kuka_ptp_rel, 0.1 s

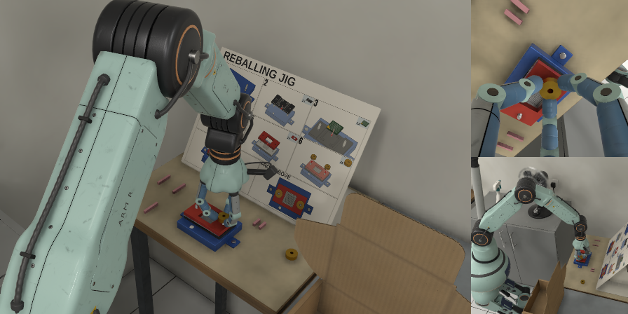R joints 2 34 94 0 42 -169, 516 -18 864, 0 0 -100, -97 23 0, 20, tips 0 -17 147, 17 9 147, -15 9 146. Torso joints 255. Camera -254 -265 1608, 77 23 -59, 31 -95 4

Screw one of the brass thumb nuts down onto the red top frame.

PTP_REL {A1 0.02, A2 0.12, A3 0.04, A4 0.01, A5 -0.16, A6 -0.03}
GRIP(4.3)
